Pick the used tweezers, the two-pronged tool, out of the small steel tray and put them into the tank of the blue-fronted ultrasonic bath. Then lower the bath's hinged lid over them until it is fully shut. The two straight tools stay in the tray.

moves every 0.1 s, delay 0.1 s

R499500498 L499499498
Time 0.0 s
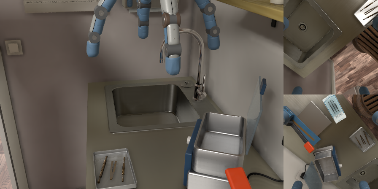C525 R503538379500600500481500598195t500390679i609500679m500609679r391500679e440486460 L491542521500600500519500402195t500610679i610500679m500390679r390500679e410488584

Li503500499r497500499
Li513500495r487500495
Li523500489r477500489
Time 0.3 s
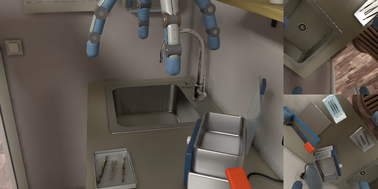C525 R503538379500600500481500598195t500390679i609500679m500609679r391500679e440486460 L492542521500600500519500402195t500610679i614500677m500390679r386500677e410488584

Li529500483r471500483
Li523500484r477500484
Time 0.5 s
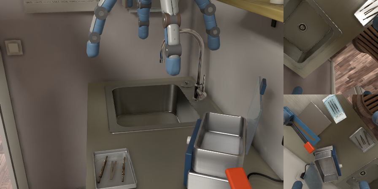C525 R503538379500600500481500598195t500390679i609500679m500609679r391500679e440486460 L492542521500600500519500402195t500610679i632500668m500390679r368500668e410488584

Li512500490r488500490
Li505500495r495500495
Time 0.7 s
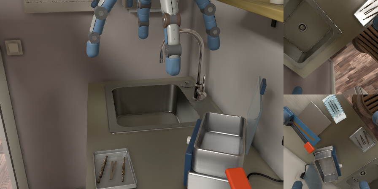C525 R503538379500600500481500598195t500390679i609500679m500609679r391500679e440486460 L491542521500600500519500402195t500610679i642500661m500390679r358500661e410488584

Li505500496r495500496
Li505500495m500501500r495500495
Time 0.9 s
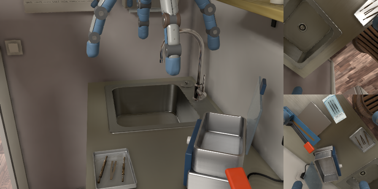C525 R503538379500600500481500598195t500390679i609500679m500609679r391500679e440486460 L491542521500600500519500402195t500610679i641500662m500390679r359500662e410488584

L497504494500498500500t500494500m500506500
L496511488500494500500t500488500m500511500
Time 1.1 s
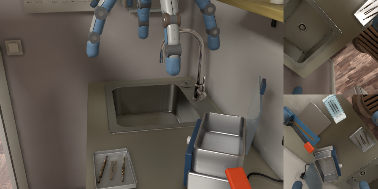C525 R503538379500600500481500598195t500390679i609500679m500609679r391500679e440486460 L491543521500600500519500402195t500609679i642500661m500391679r358500661e410488584

L495521480500490500500t500488500m500511500
L493530472500487500500t500491500m500511500
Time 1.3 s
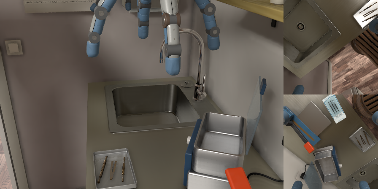C525 R503538379500600500481500598195t500390679i609500679m500609679r391500679e440486460 L491546518500600500525500403181t500600679i641500662m500399679r359500662e411489584

L492536467500485500500t500494500m500511500
L491537466500483500500t500495500m500511500
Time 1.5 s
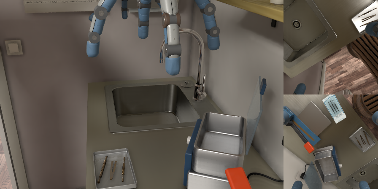C525 R503538379500600500481500598195t500390679i609500679m500609679r391500679e440486460 L489554512500600500535500406169t500595679i640500662m500406679r359500662e413491583

L491537466500483499500t500495500m500511500
L491537466500483499500t500494500m500511500
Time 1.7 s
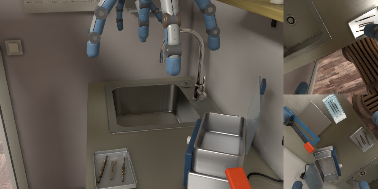C525 R503538379500600500481500598195t500390679i609500679m500609679r391500679e440486460 L487564503500600500550500414156t500591679i640500662m500414679r359500662e418494580

R498499499 L491538466500483500500t500493500m500511500
L491538465500483500500t500492500m500511500
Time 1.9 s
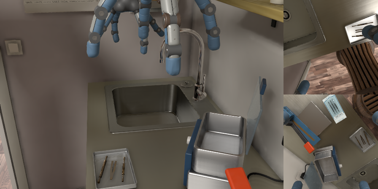C525 R503538379500600500481500598195t500390679i609500679m500609679r391500679e440486460 L486571497500600500559500419148t500588679i640500662m500420679r359500662e420496579

L491538465499483499500t500492500m500512500
L491537466499483499500t500492500m500512500
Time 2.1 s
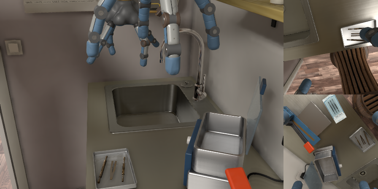C525 R503538379500600500481500598195t500390679i609500679m500609679r391500679e440486460 L484582488500600500571500430133t500581679i640500662m500428679r359500662e427500574

L491537466500483500500t500492500m500512500e523525481
L491538465500483500500t500492500m500512500
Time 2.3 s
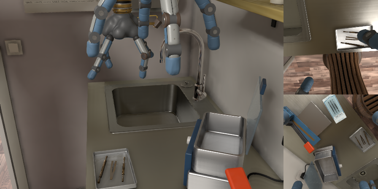C525 R503538379500600500481500598195t500390679i609500679m500609679r391500679e440486460 L482588483500600500578500437124t500577679i640500662m500434679r359500662e429502573

L491538465500483499500t500492500m500512500
L492537466499484499500t500489500m500512500
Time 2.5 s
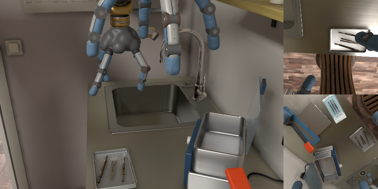C525 R503538379500600500481500598195t500390679i609500679m500609679r391500679e440486460 L480599474500600501587501451109t500571679i640500662m500443679r360500662e436510565

L492537466499484499500t500488499m500513498
L491539466500483500500t500488499m500513493
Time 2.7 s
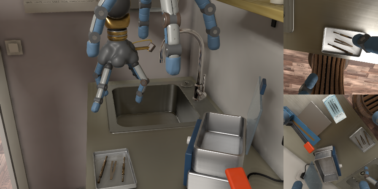C525 R503538379500600500481500598195t500390679i609500679m500609679r391500679e440486460 L478607466500600500593500462093t500563679i640500662m500450679r359500662e440516561

L491540468500484500500t500488500m500512490
L492541470500485499500t500489501m500511487
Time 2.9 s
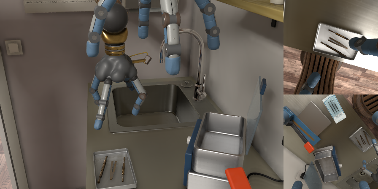C525 R503538379500600500481500598195t500390679i609500679m500609679r391500679e439486460 L477616459499600501597501475077t500556679i640500662m500459673r360500662e444522555

L493542474500487499500t500489498m500512490
L494545477499489499500t500487491m500511494
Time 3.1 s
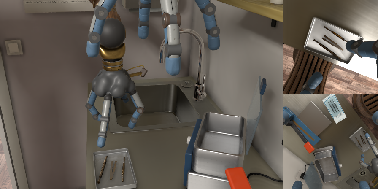C525 R503538379500600500481500598195t500390679i609500679m500609679r391500679e440486460 L476623455500600501599500483066t500550679i640500662m500465666r359500662e446525552

L495547482499491499500t500488488m500510498
L495548487500493500500t500489488
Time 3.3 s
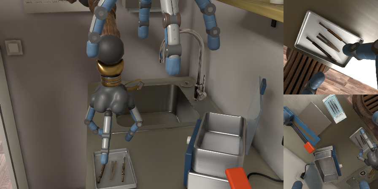C525 R503538379500600500481500598195t500390679i609500679m500609679r391500679e440486460 L475634450500600500600500491050t500541673i640500662m500471663r359500662e448532547

L497544491500496500500t500489492m500505500
L498538495499498499500t500491496m500505500
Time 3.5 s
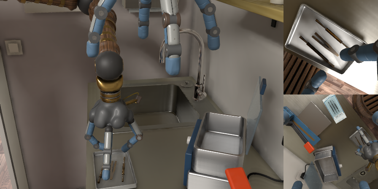C525 R503538379500600500481500598195t500390679i609500679m500609679r391500679e440486460 L474644448499600501600501495039t500534665i640500662m500475663r359500662e448539543

L498530498t500494499
L499521499t500496500m500503500
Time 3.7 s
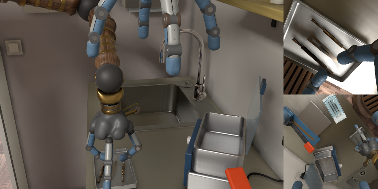C525 R503538379500600500481500598195t500390679i609500679m500609679r391500679e440486460 L474654447500600500600500497029t500527663i640500662m500479663r359500662e448546540

L499512500t500496500
Lt500495500
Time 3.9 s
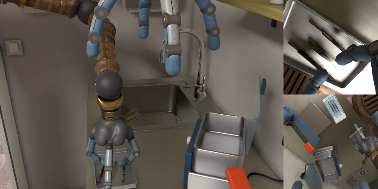C525 R503538379500600500481500598195t500390679i609500679m500609679r391500679e440486460 L474657447500600500600500496026t500525663i640500662m500480663r359500662e447548540

Lt500498499m500502499
L499499499t500497497i503500497m500506496r497500497
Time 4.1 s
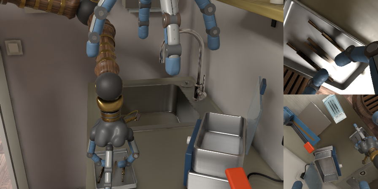C525 R503538379500600500481500598195t500390679i609500679m500609679r391500679e440486460 L474657447500600500600500496022t500523663i640500662m500480663r359500662e447548540

Lt500499499i506500495m500501499r495500495
Lt500497499i504500496m500503498r496500496
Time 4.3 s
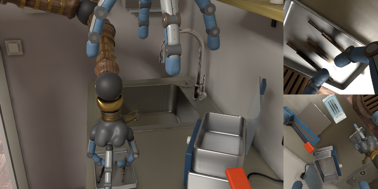C525 R503538379500600500481500598195t500390679i609500679m500609679r391500679e440486460 L474657447500600500600500496019t500522661i640500663m500483661r360500663e447548540

Lt500496498i500500499m500505497r499500499
L498498499t500496498i493500506r504500503
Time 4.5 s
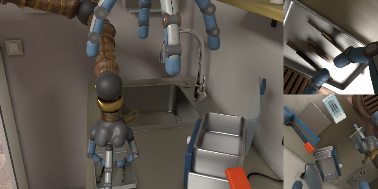C525 R503538379500600500481500598195t500390679i609500679m500609679r391500679e440486460 L474657447500600500600500496015t500519661i642500661m500485660r361500664e447548540

Lt500500502i504500497m500495503r491500492
Lt500502503m500493504
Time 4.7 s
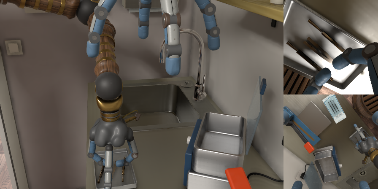C525 R503538379500600500481500598195t500390679i609500679m500609679r391500679e440486460 L474657447500600500600500496011t500518660i640500663m500487659r365500667e447548540

hold
Lr495500496
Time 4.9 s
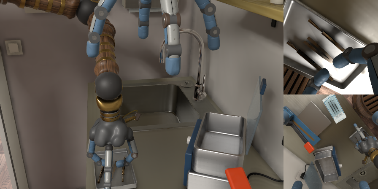C525 R503538379500600500481500598195t500390679i609500679m500609679r391500679e440486460 L474657447500600500600500496019t500520663i645500658m500481662r356500660e447548540

L499500499t500497500m500503500
L498502500t500495500m500504500
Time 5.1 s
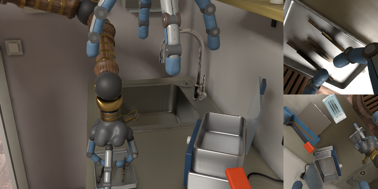C525 R503538379500600500481500598195t500390679i609500679m500609679r391500679e440486460 L474657447500600500600500496019t500519663i646500658m500481663r355500658e447548540

L498504500t500495500m500505500
L498505500t500498499m500503499r501500500
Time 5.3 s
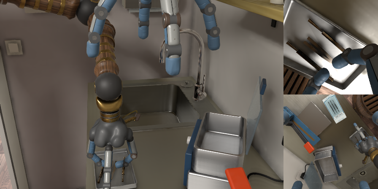C525 R503538379500600500481500598195t500390679i609500679m500609679r391500679e440486460 L473658447500600500600500496012t500515663i646500658m500484663r354500658e447549540

L498505500t500495497i497500503m500508495r504500503
L498505501t500499499i500500499m500501499r499500500
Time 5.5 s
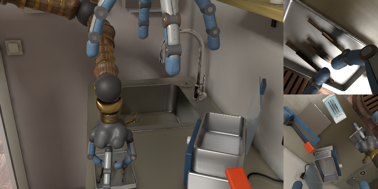C525 R503538379500600500481500598195t500390679i609500679m500609679r391500679e440486460 L473659447500600500600500496007t500514662i645500658m500487661r356500659e447549540

L499505501t500497499i498500502m500503498r502500502
L499505501t500502502i502500498m500497503r498500498
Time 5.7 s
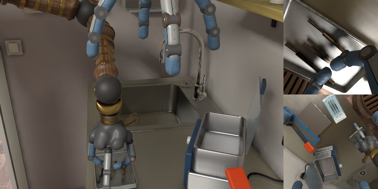C525 R503538379500600500481500598195t500390679i609500679m500609679r391500679e440486460 L473660447500600500600500496005t500512661i644500659m500488660r356500659e447550540

L499505500
L499505500
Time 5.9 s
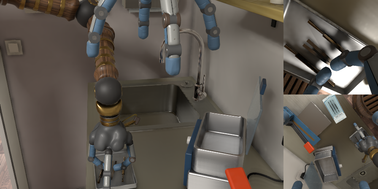C525 R503538379500600500481500598195t500390679i609500679m500609679r391500679e440486460 L473661447500600500600500496006t500513662i645500659m500487661r356500659e447550540

L499505499500499500500i503500497
L499505499
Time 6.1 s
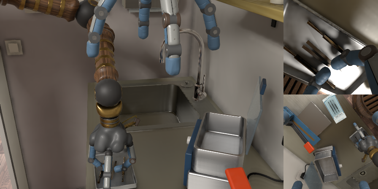C525 R503538379500600500481500598195t500390679i609500679m500609679r391500679e440486460 L473663448500600500600500497008t500514663i642500661m500486663r355500658e447551539

L499505499r499500500
L499505499
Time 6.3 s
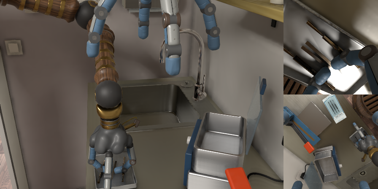C525 R503538379500600500481500598195t500390679i609500679m500609679r391500679e440486460 L473664447500600500600500497008t500514663i643500661m500487662r354500657e446552539

L499499500
L499499500m500498502
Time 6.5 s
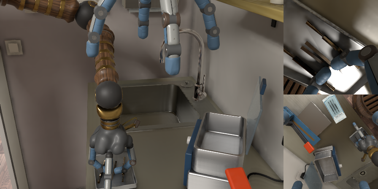C525 R503538379500600500481500598195t500390679i609500679m500609679r391500679e440486460 L473664447500600500600500497007t500514662i643500660m500487662r353500657e446552539

hold
hold
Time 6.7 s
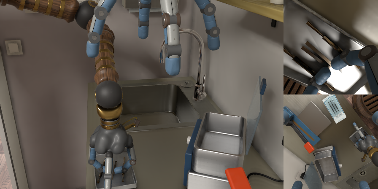C525 R503538379500600500481500598195t500390679i609500679m500609679r391500679e440486460 L473664448500600500600500497008t500514663i643500660m500486662r354500657e446552539

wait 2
Li503500497
L498500499t500495500m500504500
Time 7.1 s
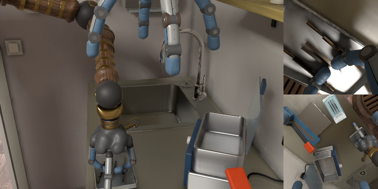C525 R503538379500600500481500598195t500390679i609500679m500609679r391500679e440486460 L473664448500600500600500497008t500514663i643500660m500486662r354500657e446552539

hold
Lt500495500m500505500
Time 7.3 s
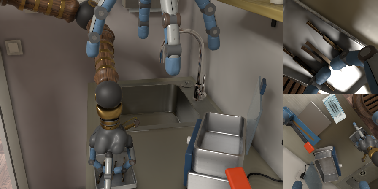C525 R503538379500600500481500598195t500390679i609500679m500609679r391500679e440486460 L473664447500600500600500497002t500510663i642500661m500489663r354500657e446552539

Lm500502500
Lt500499498i503500497m500503497r501500501
Lt500497497i499500501m500505495r505500504
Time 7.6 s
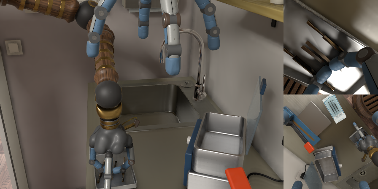C525 R503538379500600500481500598195t500390679i609500679m500609679r391500679e440486460 L473664447500600500600500497001t500510664i642500661m500489664r354500657e446552539

Li496500503r509500507
Li494500504m500506496r508500506
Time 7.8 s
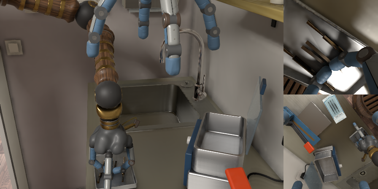C525 R503538379500600500481500598195t500390679i609500679m500609679r391500679e440486460 L473664447500600500600500497001t500510663i640500663m500489663r357500660e446552539

Li494500504r508500506
L499497500t500493494i493500505m500511492r508500506
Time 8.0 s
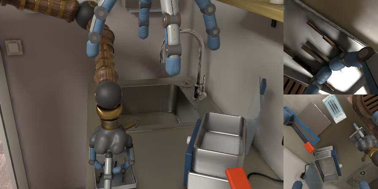C525 R503538379500600500481500598195t500390679i609500679m500609679r391500679e440486460 L473664447500600500600500497001t500510663i636500666m500489663r362500664e446552539

L499493500t500488491i492500505m500518486r508500505
L499488499t500486488i492500505m499521482r508500505
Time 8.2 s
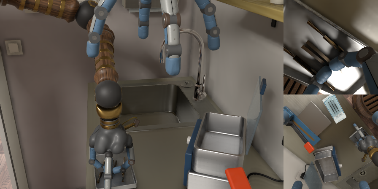C525 R503538379500600500481500598195t500390679i609500679m500609679r391500679e440486460 L473663448500600500600500497001t500510663i633500668m501489663r367500668e446552539

L499484499i492500505r508500505
L500480499t500486488i492500505r508500505
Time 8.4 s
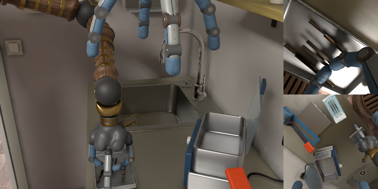C525 R503538379500600500481500598195t500390679i609500679m500609679r391500679e440486460 L473660447500600500600500497001t500510663i628500671m501489663r372500671e447551540

L500477500i493500504r508500504
L498482499i496500502
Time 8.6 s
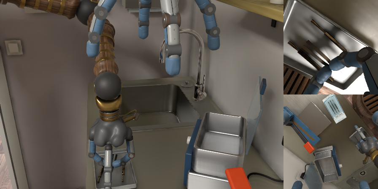C525 R503538379500600500481500598195t500390679i609500679m500609679r391500679e440486460 L473654447500600500600500497001t500510663i622500675m501489663r379500675e447547541

L499492499
Li498500501r503500501
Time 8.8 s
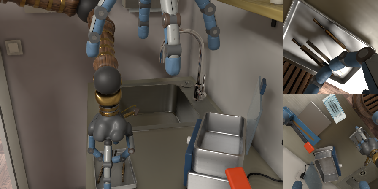C525 R503538379500600500481500598195t500390679i609500679m500609679r391500679e440486460 L473652447500600500600500497001t500510663i620500676m501489663r381500676e447546542

hold
Li502500498r500500499
